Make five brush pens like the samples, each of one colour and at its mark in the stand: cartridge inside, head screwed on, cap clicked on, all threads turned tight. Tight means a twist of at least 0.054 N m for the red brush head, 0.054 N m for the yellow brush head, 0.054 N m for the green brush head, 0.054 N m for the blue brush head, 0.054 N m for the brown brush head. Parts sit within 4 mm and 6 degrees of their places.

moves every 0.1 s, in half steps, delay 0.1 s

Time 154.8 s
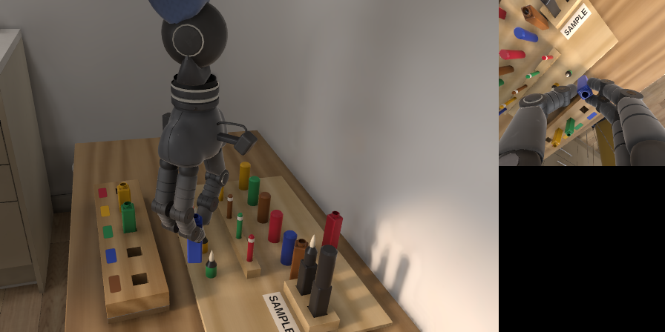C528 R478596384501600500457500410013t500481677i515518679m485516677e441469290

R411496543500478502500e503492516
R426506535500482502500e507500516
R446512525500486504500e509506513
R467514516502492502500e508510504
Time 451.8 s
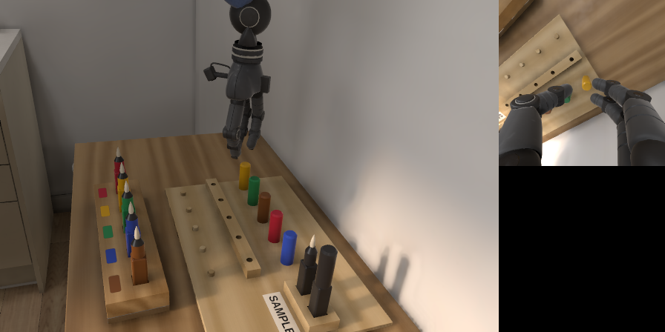C528 R499604460499600499532501595033t500472676i515527678m485527678e455482365

R504518504
hold
hold
R496500502
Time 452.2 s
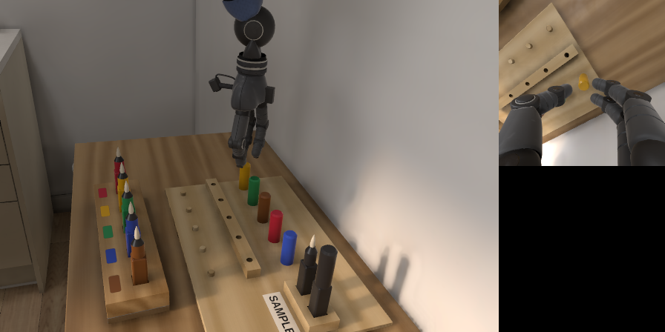C528 R501608461500600500532500595033t500472676i515527678m485527678e456486367

R498512502
R498524502
R498530502
R498530502e506522506
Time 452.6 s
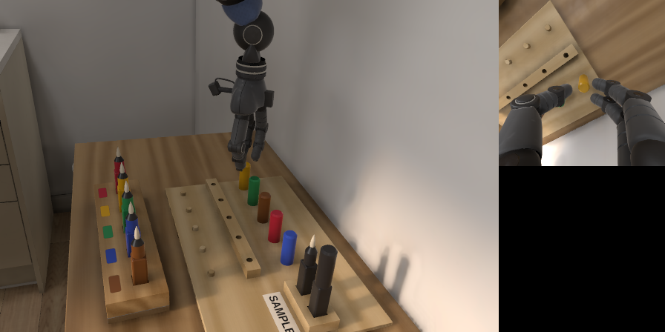C528 R501612461500600500532500595033t500472676i515527678m485527678e457489367

R498522502e504516506
R498512502e504514504
R498504500e504512504
Re502508504
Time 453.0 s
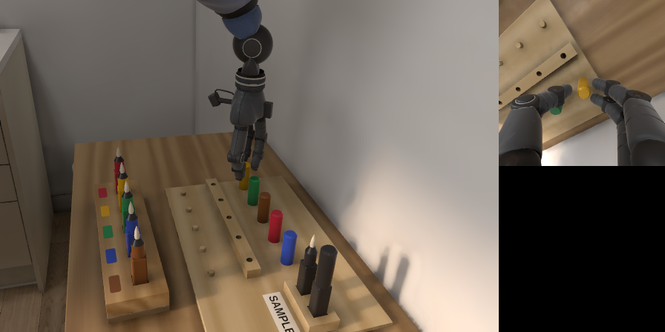C528 R501617461500600500532500595033t500472676i515527678m485527678e458491368

hold
R498498502
Rt500503500i500496500m500496500
Rt500511500i500489500m500488500
Rt500511500i500489500
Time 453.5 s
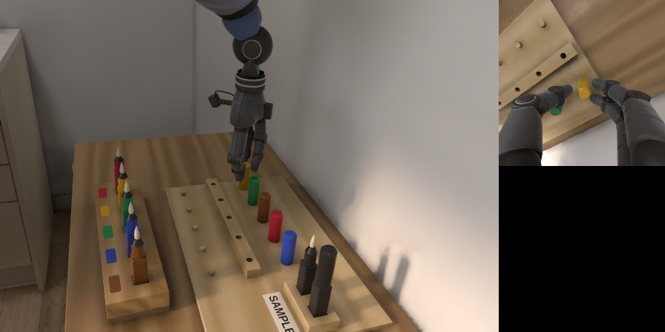C528 R501617461500600500532500595025t500475676i515523678m485523678e458491368

Ri500493500m500493500
Rt500505499i500496499m500496499
Rt500512495i500491496m500490496
Rt500519491i500485494m500484493
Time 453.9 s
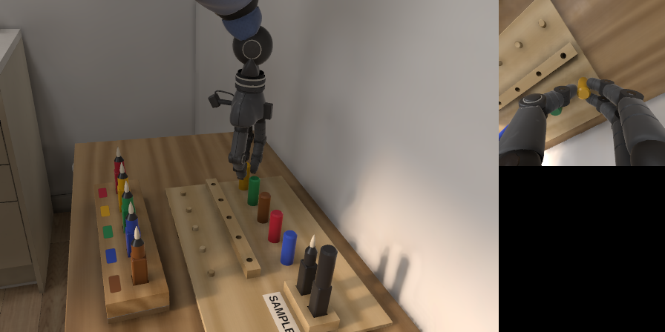C528 R501617461500600500532500595012t500482676i515517678m485517678e458491368

hold
R498494502t500519491i500485494m500483493
R498478502
R492460498500498500500
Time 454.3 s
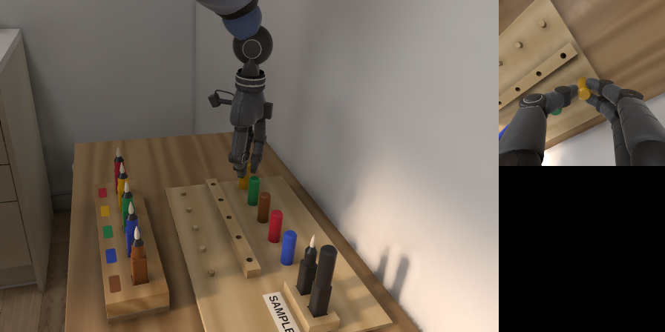C528 R501616461500600500532500595010t500484675i515516677m485516678e458491368

R471438482500480500500
R446424465500460500500e481430455
R427424453500446500500e473418444
R417432447500438500500e472422440
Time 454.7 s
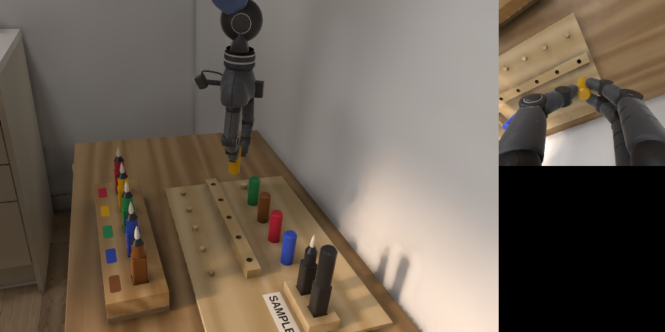C528 R491601454501600500506500600010t500484675i515516677m485516678e453475357

R415438443498436502500e470428436
R415442443498434502500e468432438
R413446443498434502500e464436438
R411448442500434504500e460438437
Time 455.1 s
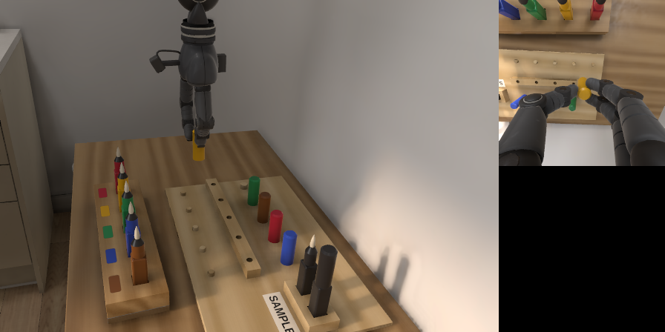C528 R475590443501600500464500593010t500484675i515516677m485516678e448462346

R409452442498432504500
R411456442498432502500
R419468449498440502500
R431482456498448502500e473470454
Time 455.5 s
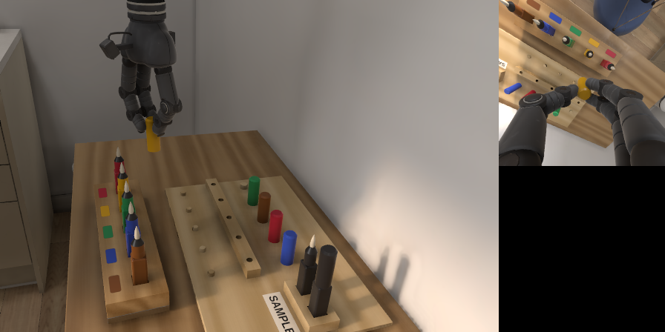C528 R454580428501600500420501560009t500484675i515514676m485517678e437447329

R448496467500460502500e482482469
R465504480500474504500i500490496m500481492
R483506491498486502500
R492506498498494502500
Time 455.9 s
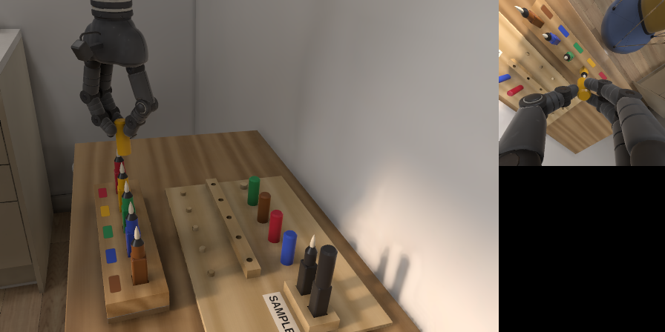C528 R447580423500600500409500541009t500484675i515513676m485517678e434444324

hold
R496500502
hold
hold
R498514502504498502500
